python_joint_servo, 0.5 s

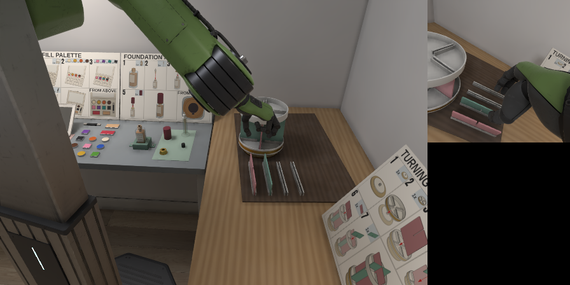R joints -34 51 115 -75 109, 300 -456 194, 15 0 -99, 26 -96 4, 44, tips 15 19 125, 24 76 125, 6 79 125, -10 40 66. Torso joints 933. Base. Camera -473 -568 670, 79 26 -55, 31 -95 0
arm.servo_j([-0.594, 0.884, 2.016, -1.301, 1.910])
arm.gripper.move(0.044)
arm.move_thumb(0.015, 0.019, 0.125)
arm.move_index(0.024, 0.076, 0.125)
arm.move_middle(0.006, 0.079, 0.125)
arm.move_ring(-0.010, 0.040, 0.066)
torso.move(0.933)
base.move(0.000, 0.000, 0.000)

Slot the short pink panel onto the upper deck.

arm.servo_j([-0.653, 0.871, 1.968, -1.181, 1.915])
arm.gripper.move(0.019)
arm.move_thumb(0.015, 0.029, 0.124)
arm.move_index(0.024, 0.062, 0.126)
arm.move_middle(0.006, 0.065, 0.125)
arm.move_ring(-0.010, 0.040, 0.065)
